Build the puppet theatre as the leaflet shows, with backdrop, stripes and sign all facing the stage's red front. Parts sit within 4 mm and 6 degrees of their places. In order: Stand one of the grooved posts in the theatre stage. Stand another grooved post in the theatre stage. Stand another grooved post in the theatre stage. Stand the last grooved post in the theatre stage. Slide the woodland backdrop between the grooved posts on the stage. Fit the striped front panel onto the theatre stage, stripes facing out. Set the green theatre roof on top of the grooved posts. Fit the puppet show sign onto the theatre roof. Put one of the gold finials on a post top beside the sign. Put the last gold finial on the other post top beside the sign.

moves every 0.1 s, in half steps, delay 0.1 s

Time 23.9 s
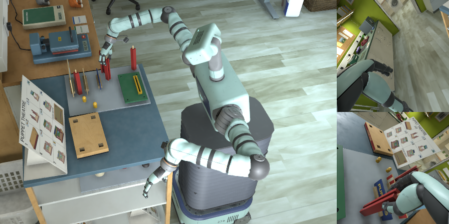C547 R422850671500600500438500421018t512524605i517554606m503555605e506795705 L493833461500600500576500565081t513510603i518411604m503410605e583789455

R502472496
R499446488500502500500
R494432460500510496500
R487430427500518494500
R480444403498524494500
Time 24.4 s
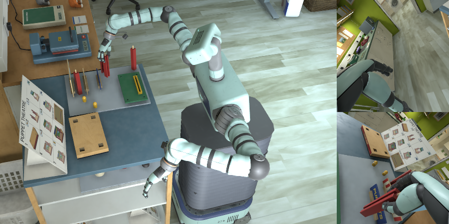C547 R421839665502600500434501424018t512524605i517554606m503555605e503795703 L493833461500600500576500565081t513510603i518411604m503410605e583789455

R477464389498526492500
R477480381498528492500e434512455
R477490381496530492500e434506447
R479496381496530492500
R479502381496528492500
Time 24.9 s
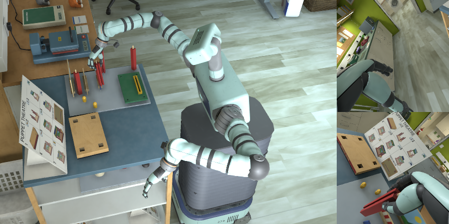C547 R415832637509600498419506441018t512524605i517554606m503555605e489797694 L493833461500600500576500565081t513510603i518411604m503410605e583788455

R479506383496528494500
R479510383494528494500
R479518387494528494500
R480524399496524494500
R487530431496518496500
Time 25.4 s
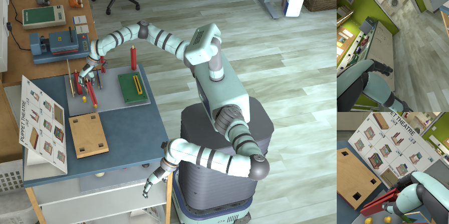C547 R408835604515599492407511464018t512524605i517554606m503555605e472799673 L493833461500600500576500565081t513510603i518411604m503410605e583789455

R495532466
R500522490498504500500
hold
hold
hold
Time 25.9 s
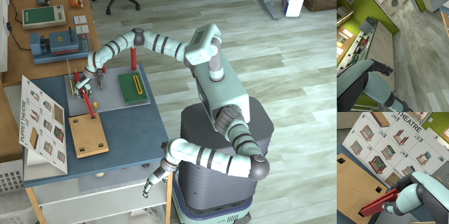C547 R406841594516598489405512472018t512524605i517554606m503555605e468802665 L493833461500600500576500565081t513510603i518411604m503410605e584789455

hold
hold
R502498504
hold
R502496504
hold
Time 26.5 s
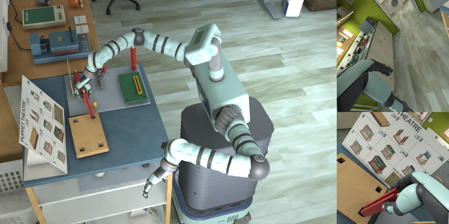C547 R406842594516598489405512472018t512524605i517554606m503555605e468802665 L493833461500600500576500565081t513510603i518411604m503410605e584789455

hold
hold
R504502500498502498500
R504508500496504498500
R504508500
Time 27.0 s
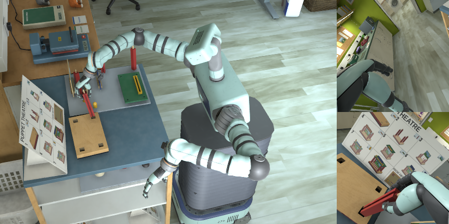C547 R406842594517598488405513473018t512524605i517554606m503555605e468802665 L493833461500600500576500565081t513510603i518411604m503410605e584789455

R502506502
R498502504
R496500504
R510498496506500510500
R526498491511500522500
